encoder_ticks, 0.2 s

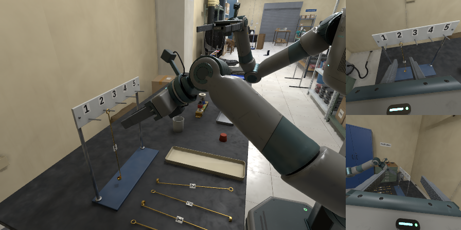R joints 41 30 -8 126 -100 65 -4, 601 -102 501, 47 88 -7, 88 -48 -1, 128. L joints 38 46 -19 106 -139 69 21, 768 393 284, 82 -10 -56, -12 -99 1, 42. Torso joints 829. Camera 530 814 528, 24 -86 -44, -97 -26 -1
2519,2390,1957,3482,909,2785,1997,128,2475,2572,1827,3254,462,2830,2287,42,829

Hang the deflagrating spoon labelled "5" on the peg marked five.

2518,2390,1957,3482,909,2784,1997,128,2485,2560,1819,3240,450,2838,2290,42,829
